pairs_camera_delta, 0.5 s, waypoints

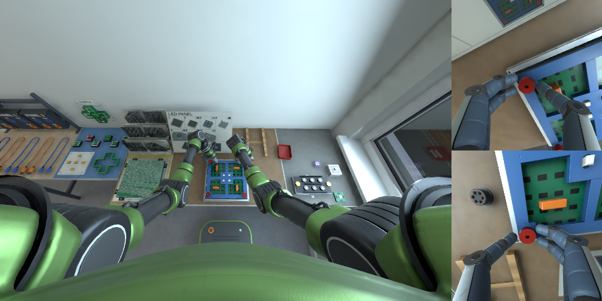R 118 72 1008, -1 50 87, -100 -5 1, 30, tips 0 -24 145, 12 23 147, -12 23 147. L -103 70 1008, -1 49 87, 87 44 -23, 31, tips 0 25 145, 12 -23 146, -12 -23 147. Base. Head 0 60. Camera 1815, 0 -50 -87

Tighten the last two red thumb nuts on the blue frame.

R: rotation rx=+0.6 ry=-35.5 rz=-62.9 thumb thumb_x=+0 thumb_y=+1 thumb_z=+0 index index_x=+0 index_y=-1 index_z=+0 middle middle_x=+0 middle_y=+0 middle_z=+0 | L: rotation rx=+0.2 ry=-35.0 rz=-62.9 grip=-1 thumb thumb_x=+0 thumb_y=-1 thumb_z=-1 index index_x=+0 index_y=+0 index_z=+0 middle middle_x=+0 middle_y=+0 middle_z=+0 | base forward=+0 left=+0 turn_left=+0.0 | head pan=-0.1 tilt=+0.0
